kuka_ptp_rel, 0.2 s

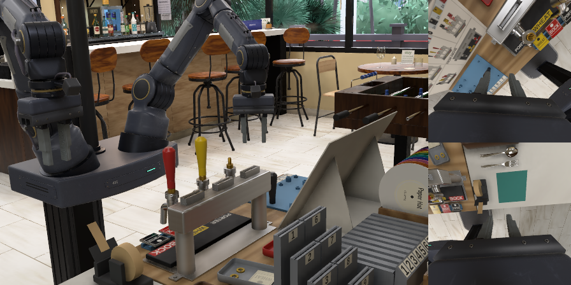R joints 1 15 -22 86 -14 73 -19, 430 -412 312, 0 0 -100, 0 -100 0, 30. L joints 5 31 19 95 -33 64 -27, 480 178 224, 0 -1 -100, -82 -57 1, 41. Torso joints 573. Base. Camera 1292 -951 579, -63 74 -25, 77 64 -4

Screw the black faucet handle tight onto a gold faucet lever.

L: PTP_REL {A1 1.47, A2 0.88, A3 -7.10, A4 2.26, A5 0.78, A6 -6.79, A7 17.58}
